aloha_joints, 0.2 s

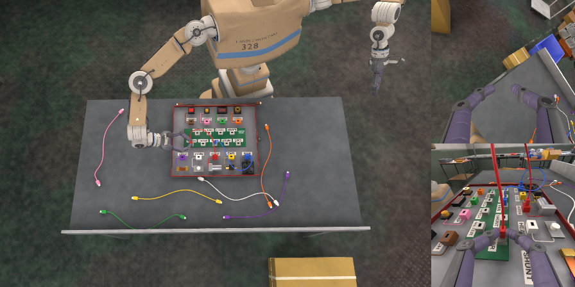R joints 57 72 -87 56 -57 70 97, 335 -436 50, 23 86 -45, 96 -29 -7, 4, tips 0 -12 146, 0 9 145. L joints 135 59 -112 121 -74 -4 -78, 464 351 282, 59 -2 -80, 53 -75 41, 27, tips 0 22 146, 0 -22 146. Torso joints 479. Base. Camera 852 -488 1437, -32 11 -94, 34 94 0
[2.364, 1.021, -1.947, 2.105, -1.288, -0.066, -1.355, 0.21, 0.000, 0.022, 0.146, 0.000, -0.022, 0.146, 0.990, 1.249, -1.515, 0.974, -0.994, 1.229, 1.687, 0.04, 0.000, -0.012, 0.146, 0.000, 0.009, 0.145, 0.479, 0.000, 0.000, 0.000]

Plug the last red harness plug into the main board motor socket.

[2.365, 1.020, -1.947, 2.103, -1.289, -0.064, -1.355, 0.21, 0.000, 0.022, 0.146, 0.000, -0.021, 0.146, 0.987, 1.245, -1.518, 0.970, -0.993, 1.226, 1.687, 0.00, 0.000, 0.014, 0.131, 0.000, -0.025, 0.122, 0.479, 0.000, 0.000, 0.000]
